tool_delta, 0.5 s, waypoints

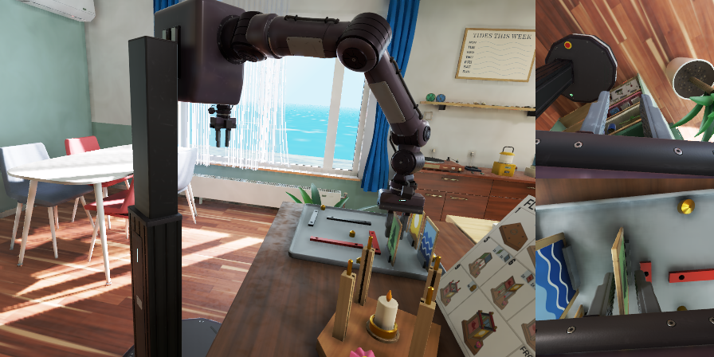R 382 339 793, 0 100 0, -98 0 22, 24. L -189 205 1360, 0 100 0, 74 0 67, 36. Base. Camera 422, 2 25 97, 100 -7 0

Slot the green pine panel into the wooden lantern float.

R500500500500500500476 L500500500500500500500 B500500500
